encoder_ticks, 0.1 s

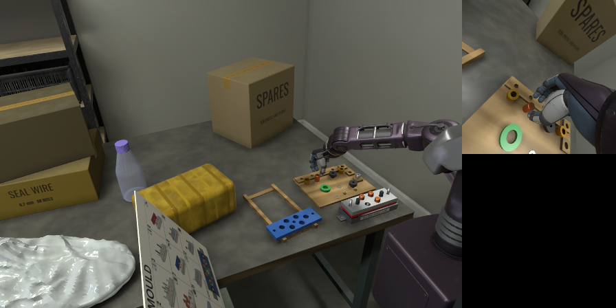R joints 104 20 -117 73 79 -47 55, 650 -52 53, 0 0 -100, 99 15 0, 24, tips 13 21 104, 20 58 105, 5 58 105, -9 34 55, -18 33 50. Torso joints 480. Base. Camera -256 405 741, 84 -14 -52, -20 -98 -7
3227,2279,717,2882,2944,1512,2670,24,13,21,104,20,58,105,5,58,105,-9,34,55,-18,33,50,480,0,0,2048

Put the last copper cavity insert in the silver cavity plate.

3224,2277,716,2878,2940,1516,2671,24,13,21,104,20,57,105,5,58,105,-9,34,55,-18,33,50,480,0,0,2048
